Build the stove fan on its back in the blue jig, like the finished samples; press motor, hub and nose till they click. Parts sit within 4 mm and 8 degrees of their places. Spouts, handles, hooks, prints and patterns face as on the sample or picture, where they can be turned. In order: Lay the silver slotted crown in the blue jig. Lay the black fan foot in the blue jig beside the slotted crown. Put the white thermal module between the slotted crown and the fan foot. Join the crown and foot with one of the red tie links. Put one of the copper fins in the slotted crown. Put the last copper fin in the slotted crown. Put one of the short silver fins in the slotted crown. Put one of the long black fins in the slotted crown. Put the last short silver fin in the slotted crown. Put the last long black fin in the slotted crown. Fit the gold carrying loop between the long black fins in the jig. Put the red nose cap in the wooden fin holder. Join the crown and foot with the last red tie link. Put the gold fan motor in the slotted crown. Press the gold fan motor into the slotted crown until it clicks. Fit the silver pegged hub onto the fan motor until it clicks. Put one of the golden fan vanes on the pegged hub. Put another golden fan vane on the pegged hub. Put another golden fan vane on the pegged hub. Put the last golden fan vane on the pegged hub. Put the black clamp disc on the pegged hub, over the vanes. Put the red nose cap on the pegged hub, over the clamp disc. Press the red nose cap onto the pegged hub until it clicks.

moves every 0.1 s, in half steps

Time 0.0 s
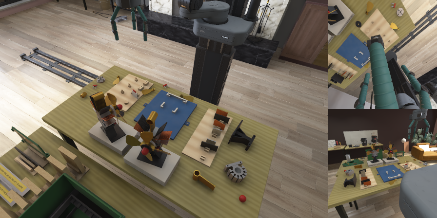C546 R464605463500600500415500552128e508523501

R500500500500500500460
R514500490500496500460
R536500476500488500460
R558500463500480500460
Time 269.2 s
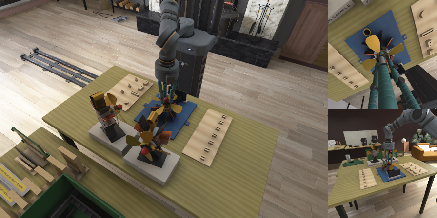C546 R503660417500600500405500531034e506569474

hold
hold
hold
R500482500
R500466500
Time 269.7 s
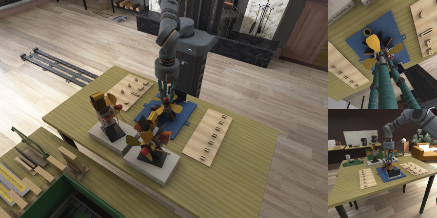C546 R503657417500600500405500531034e506569474

R499472502
R499488502
hold
hold
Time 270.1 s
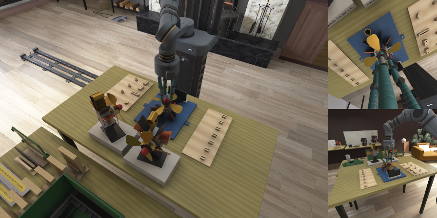C546 R503655418500600500405500531034e506568475

hold
R500500500500500500473
hold
hold
hold
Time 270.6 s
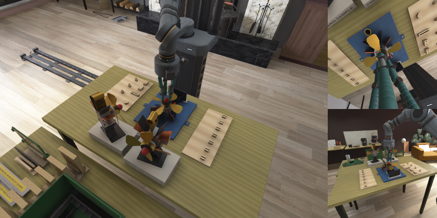C546 R503655418500600500405500531019e506568475

hold
hold
hold
hold
R500504500
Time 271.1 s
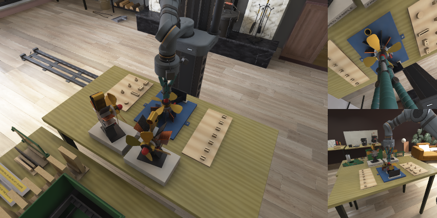C546 R503655418500600500405500531003e506568475

R500510500
R500514500
R500516500
R500520500
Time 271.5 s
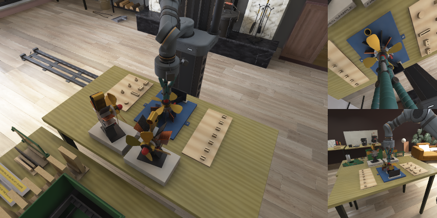C546 R503656418500600499405500531003e506568475

R500526500
R500534500503500500497
R500540500
R500542500
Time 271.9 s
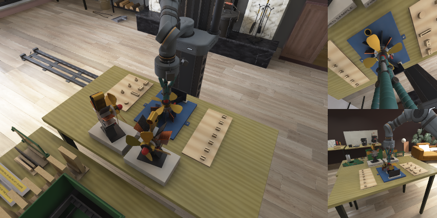C546 R503657418500600498405501531002e506568475

R500544500
hold
hold
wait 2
R500526500
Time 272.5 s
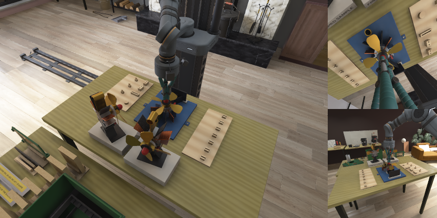C546 R503657418500600498405501531002e506568475

R500510500
R500502500
R502496501
R502494501
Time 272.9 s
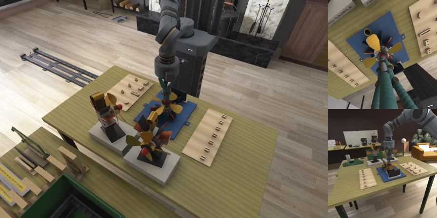C546 R503656418500600500405500531002e506569475

R500496500500500500529
hold
hold
hold
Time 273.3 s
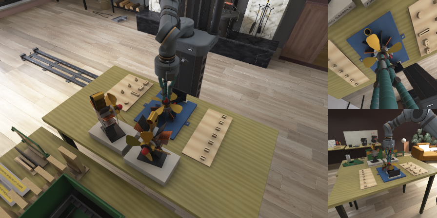C546 R503656418500600500405500531017e506568475

hold
hold
hold
R500502500
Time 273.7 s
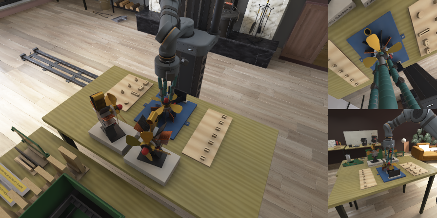C546 R503656418500600500405500531031e506568475

R500508500
R500520500
R500528500e492514497
R500520500
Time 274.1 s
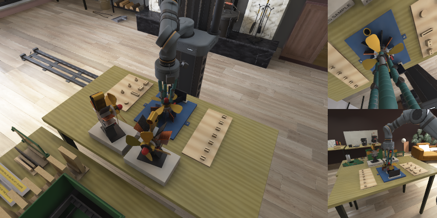C546 R503660418500600500405500531031e506570474

hold
hold
hold
R498502499500500500479
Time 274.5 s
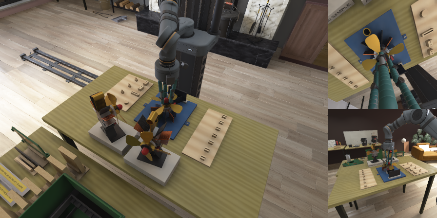C546 R503660418500600500405500531031e505570474

hold
hold
hold
hold
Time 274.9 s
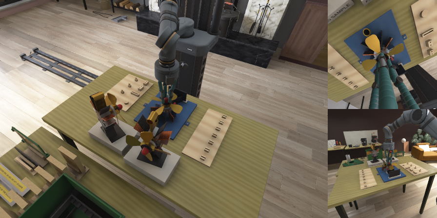C546 R503661418500600500405500531023e505570474

R500494500
R500492500
R500492500
hold
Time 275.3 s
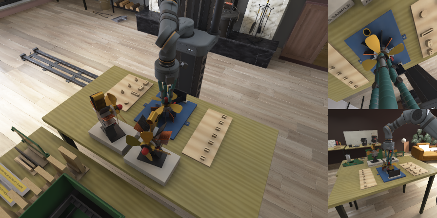C546 R503660418500600500405500531022e505570474

hold
hold
R500500500
R500504500500500500511
hold
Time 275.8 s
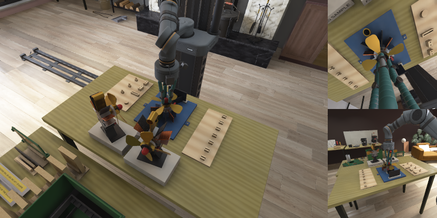C546 R503661418500600500405500531025e505570474

hold
hold
hold
hold
hold
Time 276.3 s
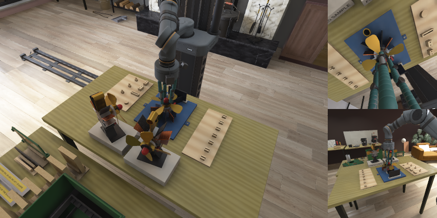C546 R503660418500600500405500531034e505570474

R500476500500500500540
R500450500500500500540
R496432502500500500540
R489426505500500500537
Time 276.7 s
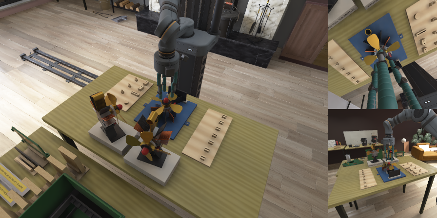C546 R502649418500600500405500531050e506568476

R481426506
R475430507
R477440506
R482454505
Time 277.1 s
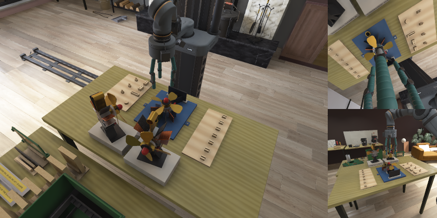C546 R497634419500600499405501531075e505565478

R490476503
hold
hold
hold
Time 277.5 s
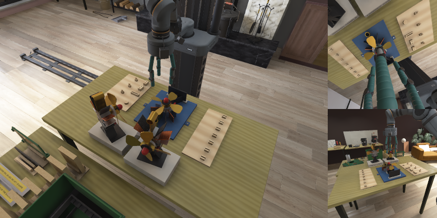C546 R497632419500600500405500531075e505565477

hold
hold
hold
hold
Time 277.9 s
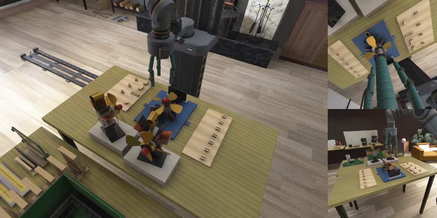C546 R497632419500600500405500531075e505565477

hold
hold
hold
hold
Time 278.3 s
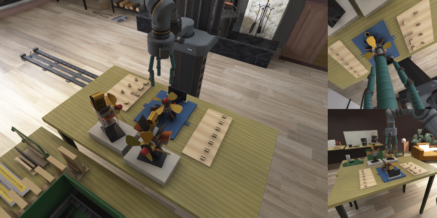C546 R497633419500600500405500531075e505565477

done
